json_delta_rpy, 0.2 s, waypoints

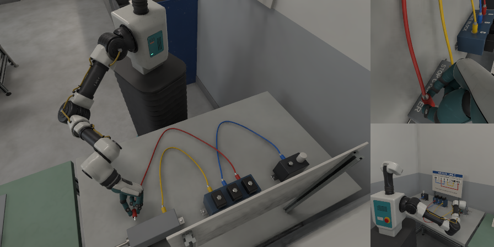R 533 -519 914, 56 -45 -69, 43 87 -22, 4, tips 14 33 124, 16 59 126, 7 45 64, -10 43 57, -22 42 51. Base. Camera 822 -509 1700, -45 40 -80, 70 72 -3

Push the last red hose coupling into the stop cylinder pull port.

{"arm": {"position": {"x": 0.7, "y": 2.0, "z": -3.1}, "rotation": {"roll": -0.7, "pitch": 0.2, "yaw": 2.2}, "grip": 0.00, "thumb": {"thumb_x": 0.4, "thumb_y": 9.1, "thumb_z": -2.5}, "index": {"index_x": 0.7, "index_y": -9.6, "index_z": -2.9}, "middle": {"middle_x": -0.1, "middle_y": -0.5, "middle_z": 0.2}, "ring": {"ring_x": -0.1, "ring_y": -0.1, "ring_z": -0.3}, "little": {"little_x": 0.4, "little_y": 0.0, "little_z": 0.0}}, "base": {"forward": 0.0, "left": -0.1, "turn_left": 0.0}}
